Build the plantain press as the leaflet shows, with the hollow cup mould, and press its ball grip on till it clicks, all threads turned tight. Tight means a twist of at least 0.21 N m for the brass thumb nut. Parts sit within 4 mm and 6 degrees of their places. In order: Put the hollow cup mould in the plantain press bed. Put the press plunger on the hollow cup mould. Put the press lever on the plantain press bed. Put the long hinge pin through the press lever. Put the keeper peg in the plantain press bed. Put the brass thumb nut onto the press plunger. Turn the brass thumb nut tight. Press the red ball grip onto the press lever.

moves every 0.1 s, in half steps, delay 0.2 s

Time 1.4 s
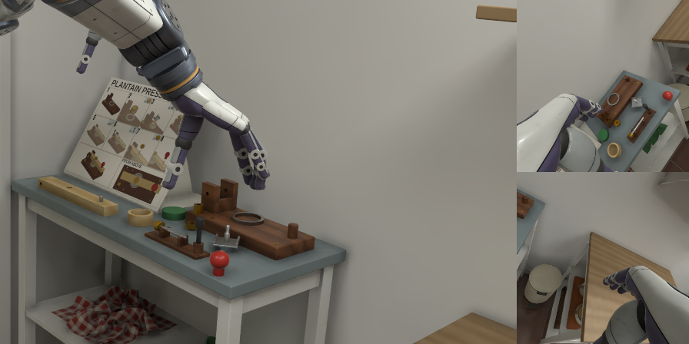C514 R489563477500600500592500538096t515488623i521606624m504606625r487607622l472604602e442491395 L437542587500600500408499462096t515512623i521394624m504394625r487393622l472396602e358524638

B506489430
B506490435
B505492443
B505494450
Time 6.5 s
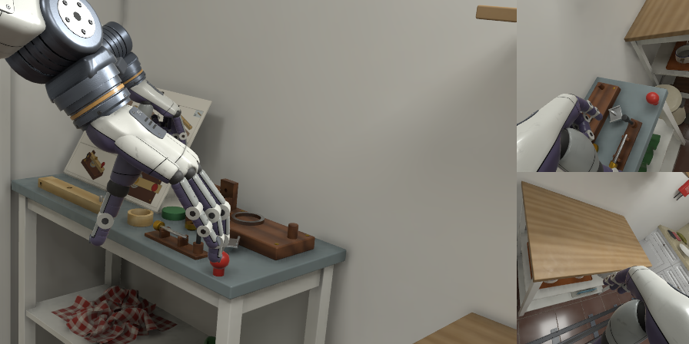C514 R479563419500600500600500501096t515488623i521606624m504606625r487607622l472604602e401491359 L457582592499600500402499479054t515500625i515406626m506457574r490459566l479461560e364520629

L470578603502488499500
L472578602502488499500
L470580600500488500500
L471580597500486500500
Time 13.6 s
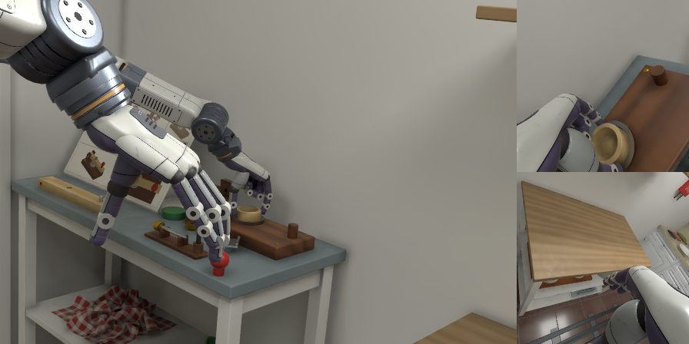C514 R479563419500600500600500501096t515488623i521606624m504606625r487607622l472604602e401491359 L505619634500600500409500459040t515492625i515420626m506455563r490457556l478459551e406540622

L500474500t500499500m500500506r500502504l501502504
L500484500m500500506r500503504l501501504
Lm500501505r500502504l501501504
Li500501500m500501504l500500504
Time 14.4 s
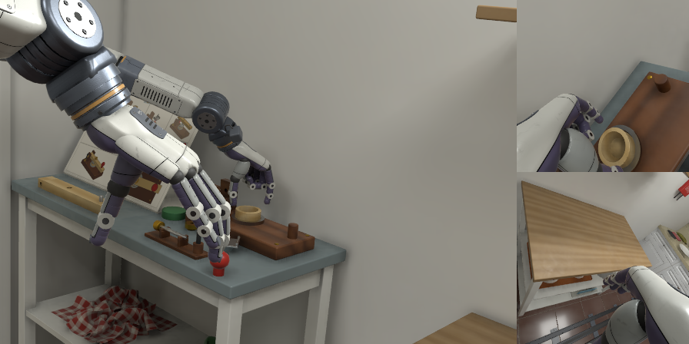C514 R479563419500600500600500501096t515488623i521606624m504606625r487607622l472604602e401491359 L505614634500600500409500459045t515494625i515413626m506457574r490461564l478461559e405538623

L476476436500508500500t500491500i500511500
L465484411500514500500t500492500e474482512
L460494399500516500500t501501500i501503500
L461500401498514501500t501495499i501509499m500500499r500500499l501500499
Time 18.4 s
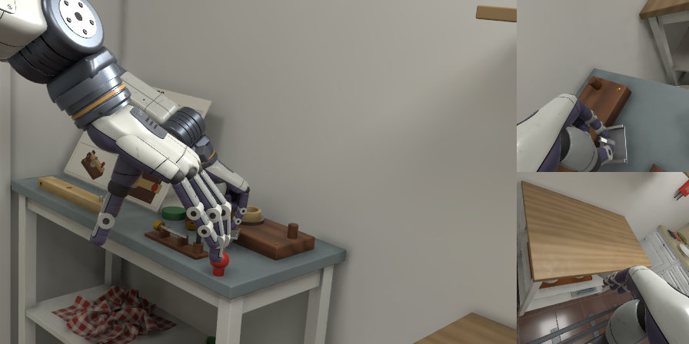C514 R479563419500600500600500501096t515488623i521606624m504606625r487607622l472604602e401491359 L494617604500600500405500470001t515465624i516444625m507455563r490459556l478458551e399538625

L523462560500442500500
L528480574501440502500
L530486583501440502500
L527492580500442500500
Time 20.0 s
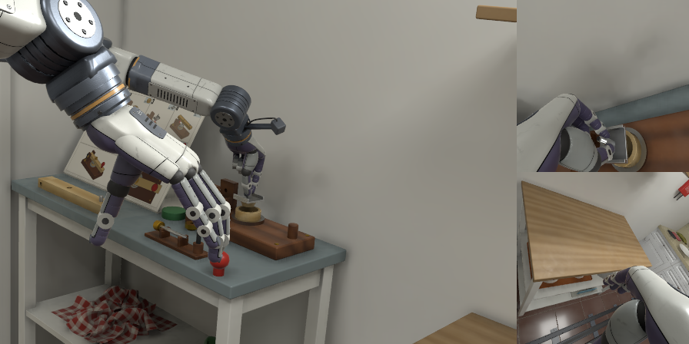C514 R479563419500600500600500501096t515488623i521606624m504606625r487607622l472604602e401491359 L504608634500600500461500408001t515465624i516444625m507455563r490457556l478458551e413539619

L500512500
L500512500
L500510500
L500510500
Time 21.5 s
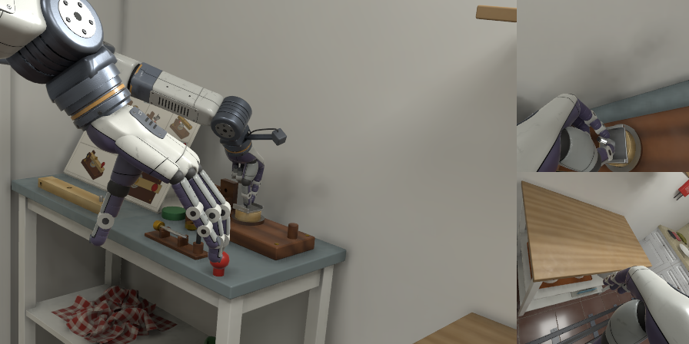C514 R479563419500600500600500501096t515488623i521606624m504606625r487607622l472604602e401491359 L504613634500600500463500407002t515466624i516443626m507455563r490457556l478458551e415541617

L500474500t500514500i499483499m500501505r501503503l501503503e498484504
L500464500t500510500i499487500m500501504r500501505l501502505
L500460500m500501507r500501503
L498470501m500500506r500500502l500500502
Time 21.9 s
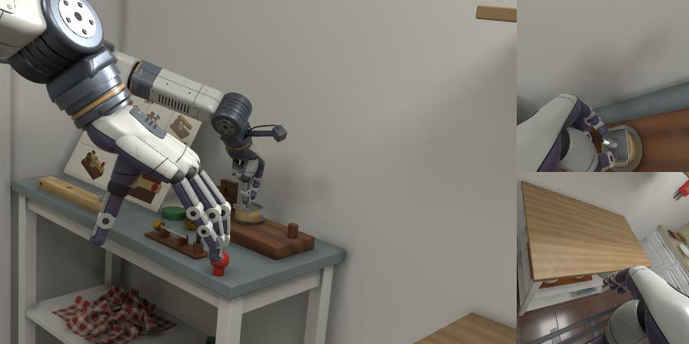C514 R479563419500600500600500501096t515488623i521606624m504606625r487607622l472604602e401491359 L504610634500600500463500407018t515476624i515432625m507456566r490458558l478460552e415540618

L500484500m500500505r500499503l500500502
Lr500499504
hold
Lr500500502l501500502
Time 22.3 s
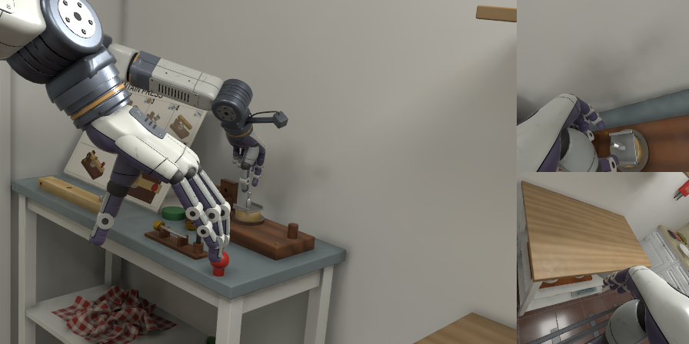C514 R479563419500600500600500501096t515488623i521606624m504606625r487607622l472604602e401491359 L504604634500600500463500407025t515481624i515425625m507457573r490459562l478461556e414537619

L494490502t500511500i500489500r500501501
L484472503500502500500
L457468508500506500500r500501501l500500501
L418480516500510500500
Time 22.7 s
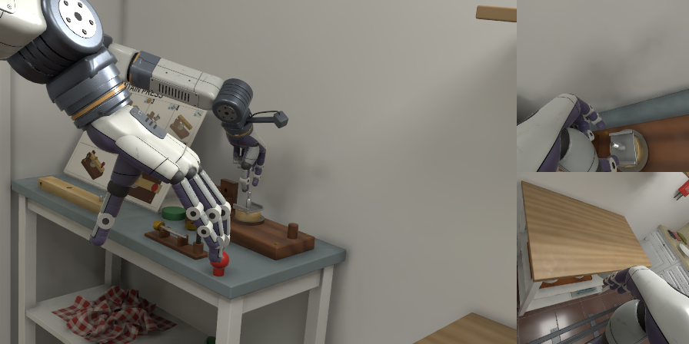C514 R479563419500600500600500501096t515488623i521606624m504606625r487607622l472604602e401491359 L504604634500600500463500407029t515483624i515423625m507457574r490459565l479461559e413537619

L387498522500512500500
L375510524500514500500
L374518523498512501500
L377522523498512501500
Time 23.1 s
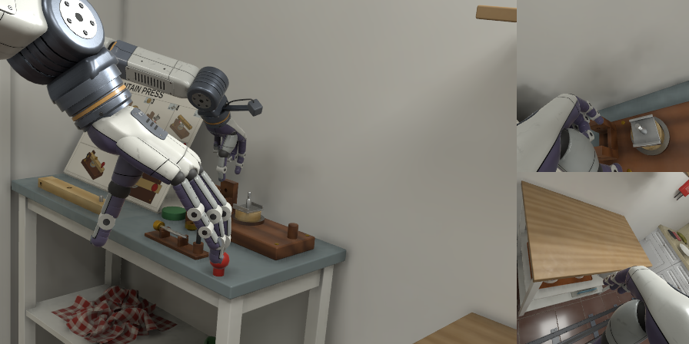C514 R479563419500600500600500501096t515488623i521606624m504606625r487607622l472604602e401491359 L489599637500600501457501410042t515492624i515414625m507457574r490460566l479461560e397533626

L378522524498512501500
L377522530500512500500e391458500
L379522534500512500500e391462491
L381522540497512500500e403462483
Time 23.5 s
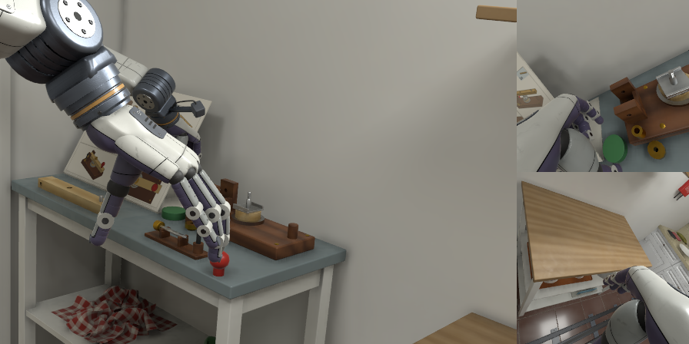C514 R479563419500600500600500501096t515488623i521606624m504606625r487607622l472604602e401491359 L463604641500600501449500414042t515492624i515414625m507457574r490460566l479461560e373525630

L383524546497510500500
L387524550500510500500
L390522553500512500500
L390524559500512500500
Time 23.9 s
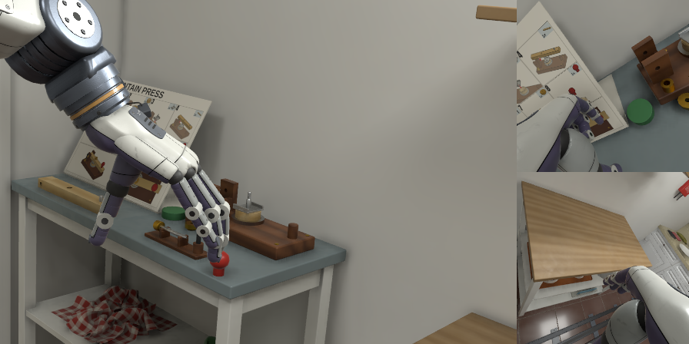C514 R479563419500600500600500501096t515488623i521606624m504606625r487607622l472604602e401492359 L437608649500600500442500418042t515492624i515414625m507457574r490460566l479461560e352516627

L391526561500512500500
L395528559500514500500
L411528551500512500500
L434528537
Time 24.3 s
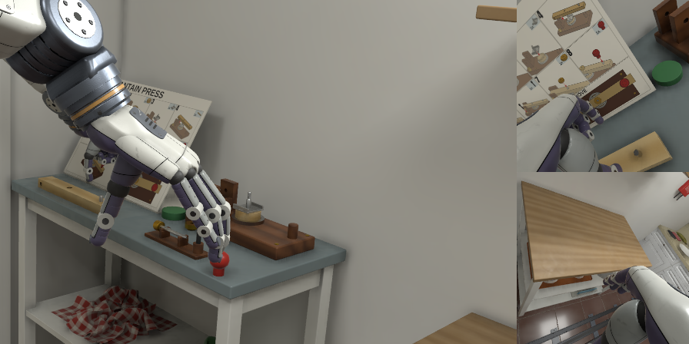C514 R479563419500600500600500501096t515488623i521606624m504606625r487607622l472604602e401491359 L414613661500600500435500424042t515492624i515414625m507457574r490460566l479461560e341509622

L463522522500502500500
L485510507
hold
hold
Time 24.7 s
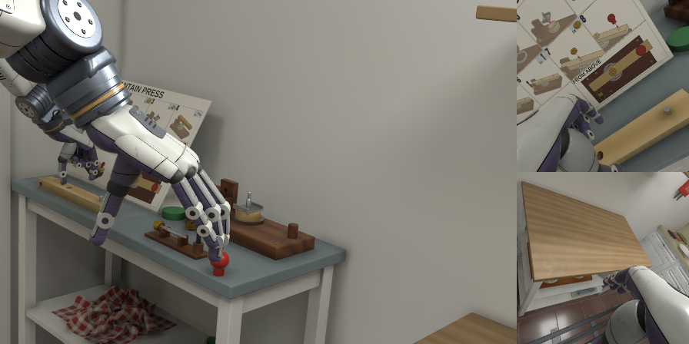C514 R479563419500600500600500501096t515488623i521606624m504606625r487607622l472604602e401491359 L399619669501600500431500428042t515492624i515414625m507457574r490460566l479461560e338509620

L501500502
hold
hold
hold
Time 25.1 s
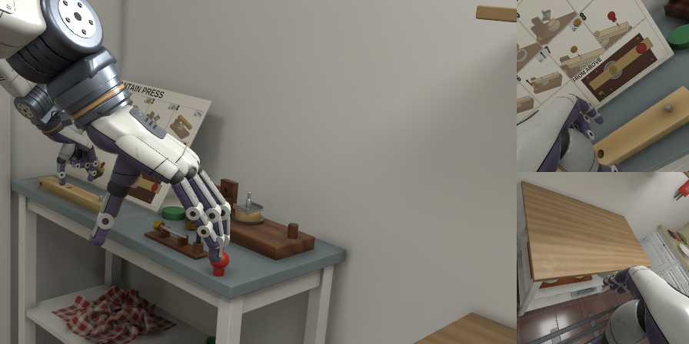C514 R479563419500600500600500501096t515488623i521606624m504606625r487607622l472604602e401491359 L399619669500600500431500428042t515492624i515414625m507457574r490460566l479461560e338510620

L501516502t500493500i500505500
L501534502
L503544500i500505500
L500540500t500497500i500505500
L500524500t500497500i500505500
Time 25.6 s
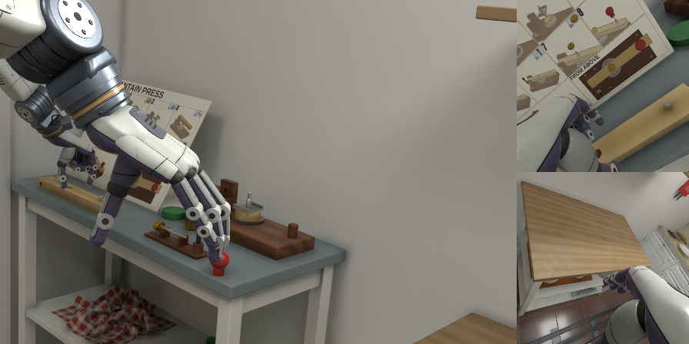C514 R479563419500600500600500501096t515488623i521606624m504606625r487607622l472604602e401491359 L399623670500600500431500428035t515487624i515418625m507457574r490460566l479461560e338513621

L500508500t500497500i500505500
Lt500497500i500505500
Lt500496500i500505500
Li500505500
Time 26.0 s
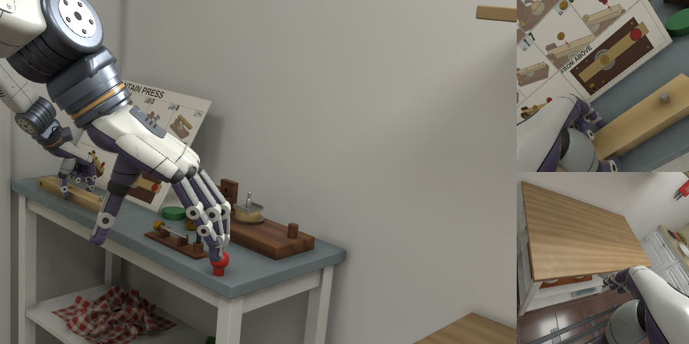C514 R479563419500600500600500501096t515488623i521606624m504606625r487607622l472604602e401491359 L399628670500600500431500428028t515483624i515424625m507457574r490460566l479461560e338518622

Lt500501500i500505500
Li500502500
Lt501492499i501508498r500500499l500500499
Lt502483497i503516496m500500497r500500497l500500497
Lt502476495i503522493l501500497
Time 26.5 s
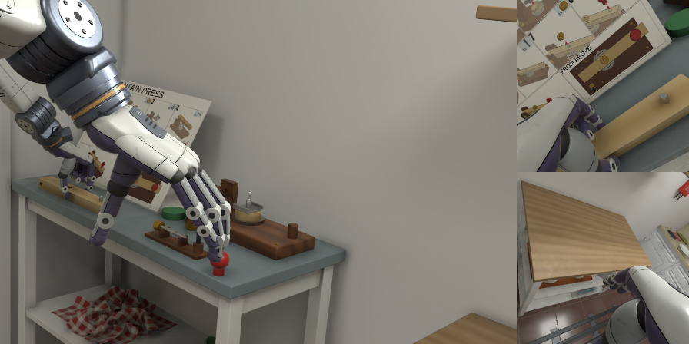C514 R479563419500600500600500501096t515488623i521606624m504606625r487607622l472604602e401491359 L399628670500600500431500428025t514483624i515429626m507457574r490460566l479461560e338518622

Lt502478495m500500497r500500497
Lt502477495i503523493m500500497r500500497l501499497
L502496499m500500497
L511482491m500500497r500500497l500500498
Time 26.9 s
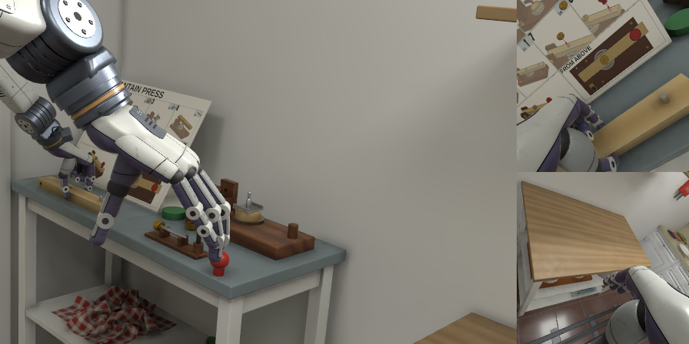C514 R479563419500600500600500501096t515488623i521606624m504606625r487607622l472604602e401491359 L399628670500600500431500428022t515480624i515431625m507457570r490460563l479461556e338519622

L526468478i503522493m500500497r500500497l500500498
L551458455
L574456436m500500497r500499497l500499498
L589460425
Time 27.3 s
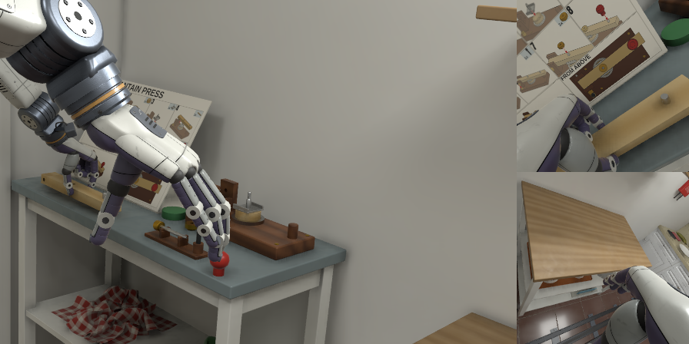C514 R479563419500600500600500501096t515488623i521606624m504606625r487607622l472604602e401491359 L403624667500600500431500427022t515480624i515431625m507456566r490460559l479460553e338516621

L595464420e519510510
L596468422m500499498r499499499l500499499e532518515
L599468425e543522519
L602468432500502500500
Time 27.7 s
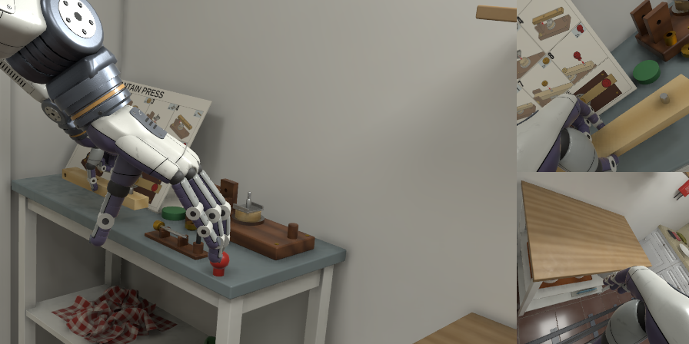C514 R479563419500600500600500501096t515488623i521606624m504606625r487607622l472604602e401491359 L422616651500600500431500427022t515480624i515431625m507456564r490459557l478459552e340515622

L608468438
L613470450
L616470460
L621470471
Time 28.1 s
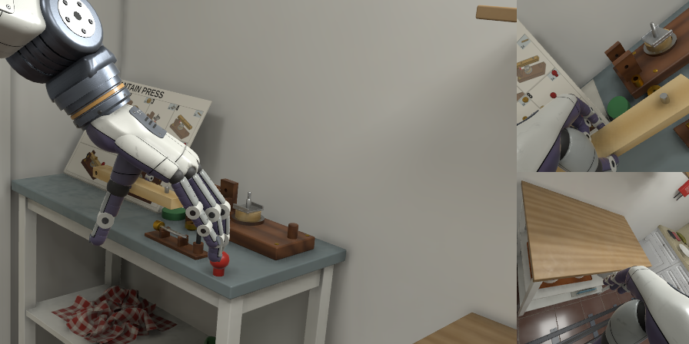C514 R479563419500600500600500501096t515488623i521606624m504606625r487607622l472604602e401492359 L444609637500600500431500428022t515480624i515431625m507455562r490458556l478459551e352520627

L622472479500502500500
L626472483
L624474487e608520493
L623474489e609512485
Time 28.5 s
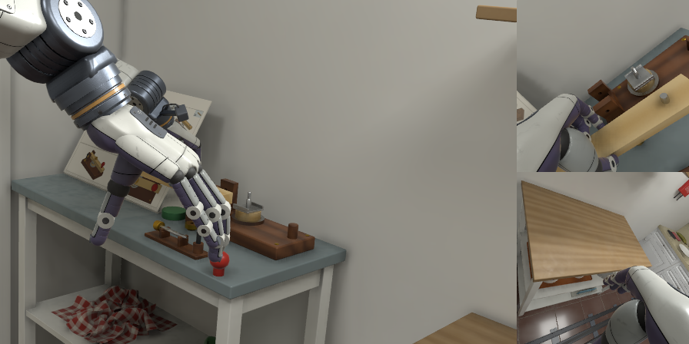C514 R479563419500600500600500501096t515488623i521606624m504606625r487607622l472604602e401492359 L470604632500600500430500429022t515480624i515431625m507455562r490458556l478459551e372526630

L624474487
L621480487
L613490489
L581512493
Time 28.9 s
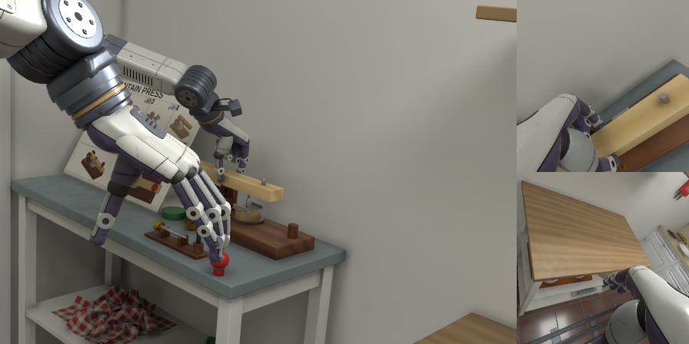C514 R479563419500600500600500501096t515488623i521606624m504606625r487607622l472604602e401491359 L496599629500600500430500429022t515480624i515431625m507455562r490458556l478459551e396530627

L543530497
L511526501
hold
hold
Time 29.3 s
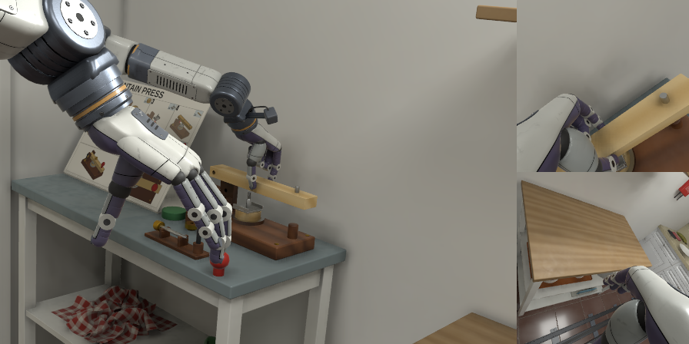C514 R480563419500600500600500501096t515488623i521606624m504606625r487607622l472604602e401491359 L511602628499600500430500429022t515480624i515431625m507455562r490458556l478459551e412533620

hold
L500500500
L501504502499502498500
L500506503496502498500
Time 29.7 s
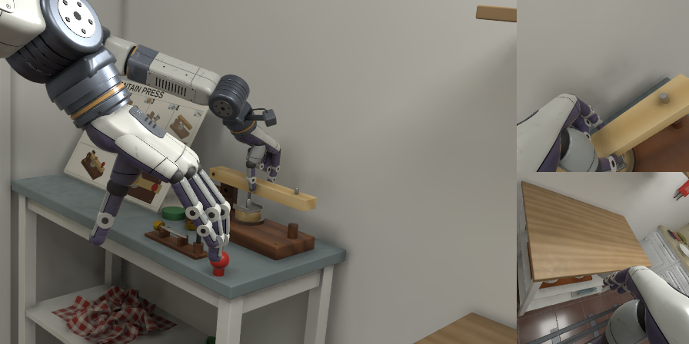C514 R479563419500600500600500501096t515488623i521606624m504606625r487607622l472604602e401491359 L510602628500600500430500429022t515480624i515431625m507455562r490458556l478459551e412534620

L498508501
L498510501
L499510498
L502510499
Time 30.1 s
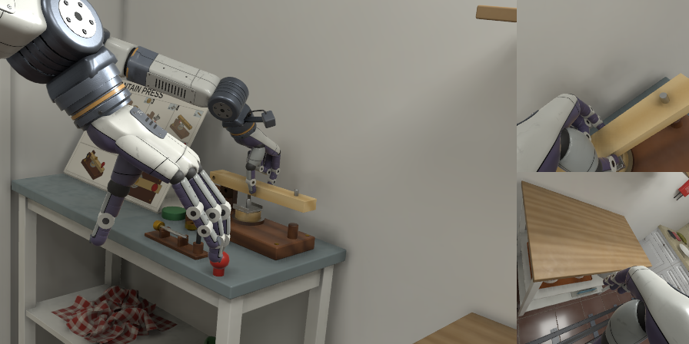C514 R479563419500600500600500501096t515488623i521606624m504606625r487607622l472604602e401491359 L510604628501600498429499429022t515480624i515431625m507455562r490458556l478459551e412534620

L502510499
L500510500
L497510500
L497510500
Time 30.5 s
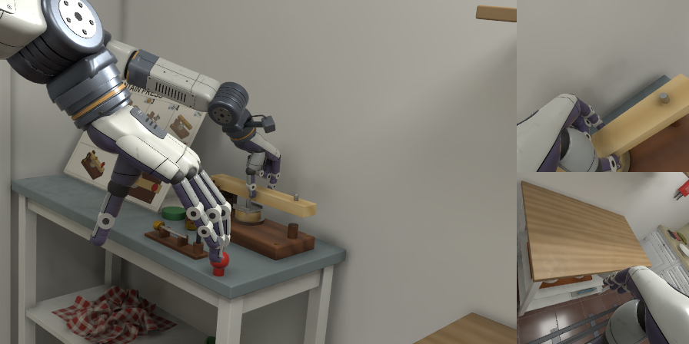C514 R479563419500600500600500501096t515488623i521606624m504606625r487607622l472604602e401491359 L511607628501600498429499429022t515480624i515431625m507455562r490458556l478459551e412535620

L500510500
L500510500
L500510500t501477494r500499499e502496499
L500510500
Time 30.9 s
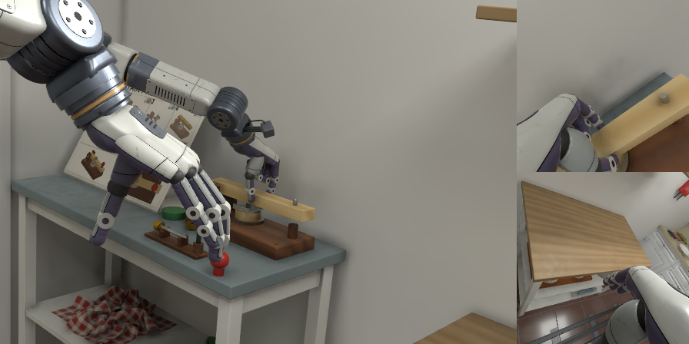C514 R479563419500600500600500501096t515488623i521606624m504606625r487607622l472604602e401491359 L510609628501600499429499429022t515480624i515431625m507455562r490458556l478459551e413536620

L502510499
L499512498
L500510500
L500508500
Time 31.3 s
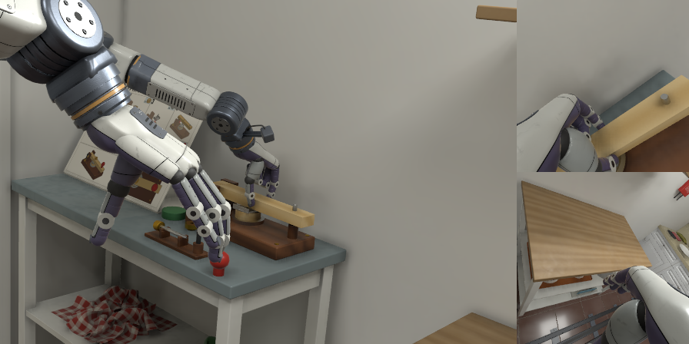C514 R479563419500600500600500501096t515488623i521606624m504606625r487607622l472604602e401491359 L511612628501600499429499429022t514480624i515431625m507455562r490457556l478459551e414536619

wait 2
L500500500
hold
Lt501482496i503517496
Lt500494499i501506499
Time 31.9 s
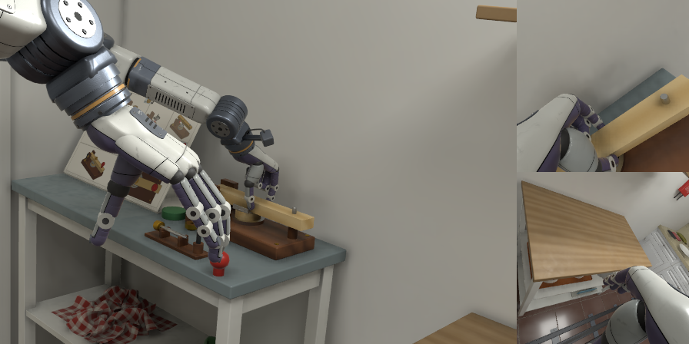C514 R479563419500600500600500501096t515488623i521606624m504606625r487607622l472604602e401491359 L511613628501600499429500429022t514480624i515431625m507455562r490457556l478459551e414537619

L500498500t500501500i500499500
L500498500t500503500i500497500
L500492500t500505500i500496500
L496472498t500505500i500492500m500501505r500500503l500501504
L488452495499500498500t501502500i500494500m500502507r500501503l500501503
L451456477495500494500i500497500m500502507r500502507l501502506
L409474457489500491500m499500506r500501503l500500503
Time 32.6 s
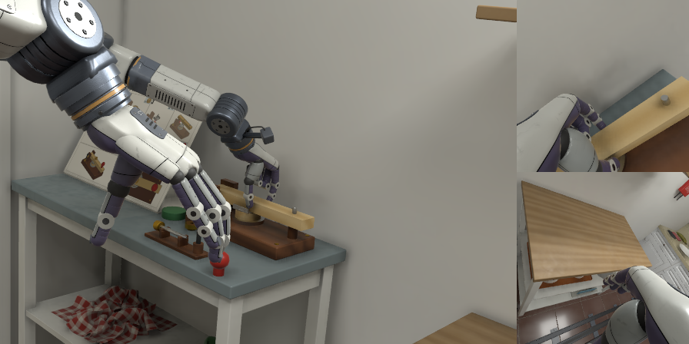C514 R479563419500600500600500501096t515488623i521606624m504606625r487607622l472604602e401491359 L510611628501600499429500429030t514485624i515425625m507456564r490458556l478459552e413536619

L383494445489500491500t500499500m499499505r500500502l500500503
L379506444488500489500r500500502l500500502
L379516446488500489500
L377524453488500489500r500500502
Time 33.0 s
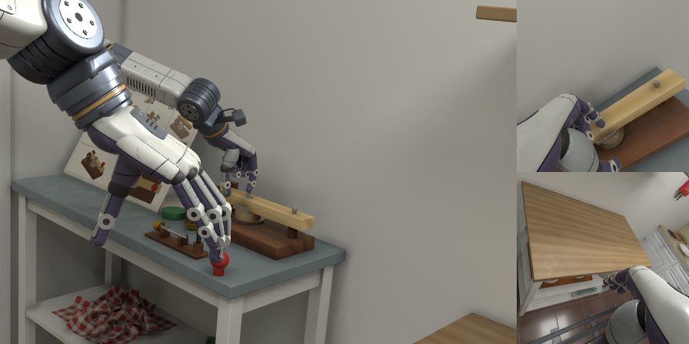C514 R479563419500600500600500501096t515488623i521606624m504606625r487607622l472604602e401491359 L495605620507600494429500429031t515485624i515422625m506457572r490459562l478460557e396532626

L378530476489500491500r500500502l501500501
L382536499491500492500
L411540514492500494500e433478500
L446540518492500497500r500501501e463492500
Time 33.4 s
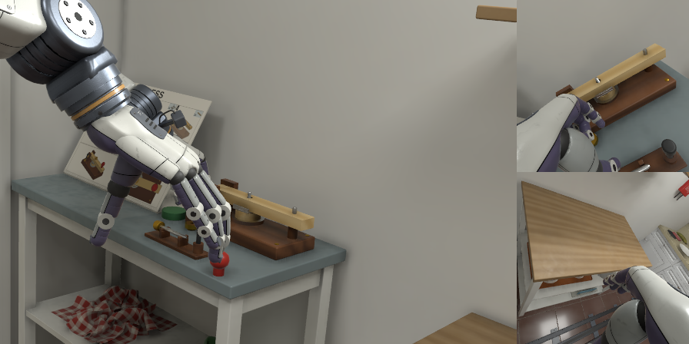C514 R479563419500600500600500501096t515488623i521606624m504606625r487607622l472604602e401491359 L470609611515598486430501429031t515485624i515422625m506457574r490459564l478460559e375527630

L476526513
hold
hold
hold
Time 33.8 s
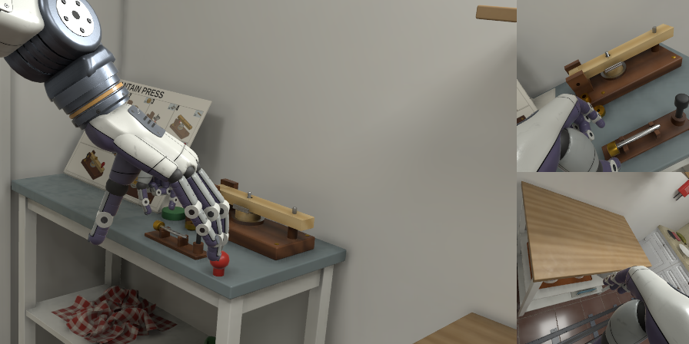C514 R479563419500600500600500501096t515488623i521606624m504606625r487607622l472604602e401491359 L457616613518597482430500429031t515485624i515422625m506457574r490460566l479460559e366524630

L498518501502500499500t500495500i500505500
L500536503
L501544502i500505500
L503540500t500496500i500505500
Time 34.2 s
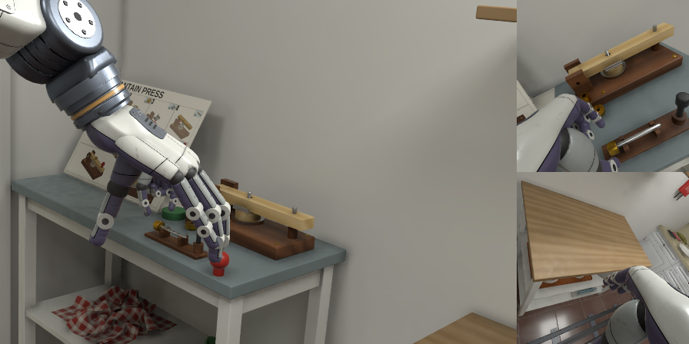C514 R479563419500600500600500501096t515488623i521606624m504606625r487607622l472604602e401491359 L456617614518597482430500429029t515484624i515423625m506457574r490460566l479460559e366524630

L500526500i500505500
Lt500496500i500505500
Lt500496500i500505500
Lt500496500i500505500
